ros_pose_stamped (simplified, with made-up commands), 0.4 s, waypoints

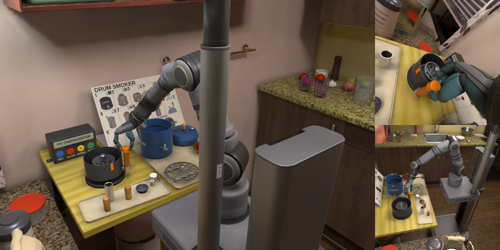R 489 118 139, -1 -1 -100, 71 70 -1, 22, tips 13 20 104, 20 54 105, 5 55 105. Base. Camera -489 519 718, 74 -52 -43, -57 -82 0
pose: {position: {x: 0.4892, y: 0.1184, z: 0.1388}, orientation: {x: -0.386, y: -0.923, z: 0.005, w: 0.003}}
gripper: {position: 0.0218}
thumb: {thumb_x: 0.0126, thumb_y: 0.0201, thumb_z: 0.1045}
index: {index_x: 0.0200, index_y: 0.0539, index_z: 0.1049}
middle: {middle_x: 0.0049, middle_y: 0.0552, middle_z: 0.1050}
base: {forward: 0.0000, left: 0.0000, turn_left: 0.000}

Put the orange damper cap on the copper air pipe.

pose: {position: {x: 0.4882, y: 0.1177, z: 0.1518}, orientation: {x: -0.386, y: -0.923, z: 0.003, w: 0.004}}
gripper: {position: 0.0252}
thumb: {thumb_x: 0.0125, thumb_y: 0.0179, thumb_z: 0.1047}
index: {index_x: 0.0201, index_y: 0.0562, index_z: 0.1051}
middle: {middle_x: 0.0049, middle_y: 0.0573, middle_z: 0.1053}
base: {forward: 0.0000, left: -0.0001, turn_left: 0.000}
